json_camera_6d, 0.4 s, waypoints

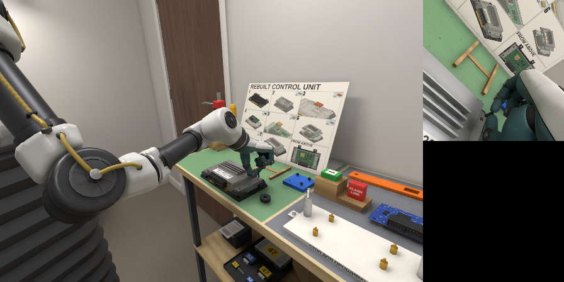R 147 101 628, 28 93 24, 75 -37 55, 0, tips 18 35 107, 19 54 107, 6 43 68, -9 41 61, -21 40 55. Base. Camera 356, -9 -94 -32
{"arm": {"position": [0.147, 0.101, 0.628], "rotation": [-0.597, -0.028, 0.802, 0.750, -0.374, 0.545], "gripper": 0.000, "thumb": [0.018, 0.035, 0.107], "index": [0.019, 0.054, 0.107], "middle": [0.006, 0.043, 0.068], "ring": [-0.009, 0.041, 0.061], "little": [-0.021, 0.040, 0.055]}, "base": [0.000, 0.000, 0.000]}

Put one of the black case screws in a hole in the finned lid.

{"arm": {"position": [0.148, 0.107, 0.629], "rotation": [-0.597, -0.028, 0.802, 0.750, -0.374, 0.545], "gripper": 0.000, "thumb": [0.018, 0.038, 0.106], "index": [0.020, 0.051, 0.106], "middle": [0.006, 0.043, 0.069], "ring": [-0.010, 0.040, 0.061], "little": [-0.021, 0.040, 0.055]}, "base": [0.000, 0.000, 0.000]}
